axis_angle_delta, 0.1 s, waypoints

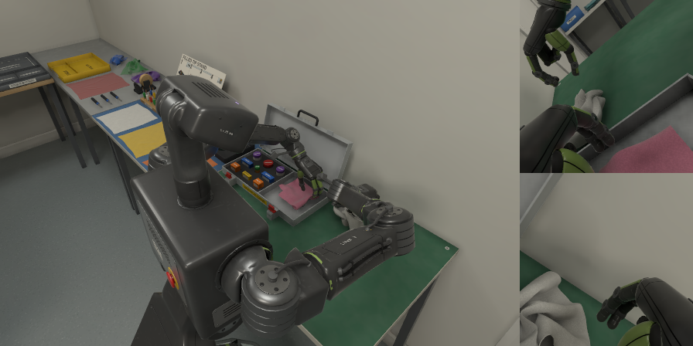R 623 44 99, 26 0 -96, 96 3 26, 35, tips 15 22 125, 24 72 125, 7 72 125, -10 40 66, -21 39 59. L 567 254 51, 2 -14 -99, -12 98 -14, 47, tips 15 -16 124, 23 -77 126, 6 -78 126, -10 -40 66, -22 -39 59. Base. Camera -142 -480 937, 43 66 -62, 83 -56 -2

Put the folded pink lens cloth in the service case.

right position: 0.0 0.0 -0.1; thumb: 0.0 -0.1 -0.1; index: 0.0 0.0 0.0; middle: 0.0 0.0 0.0; ring: 0.0 0.0 0.0; little: 0.1 0.0 -0.1
left position: 0.1 0.0 -0.8; rotation: 0.53 -0.75 0.40 0.9; thumb: 0.0 0.1 0.1; index: 0.0 0.0 0.0; middle: 0.0 0.0 0.0; ring: 0.0 0.0 0.0; little: 0.1 0.0 -0.1
base: 0.0 0.0 0.0
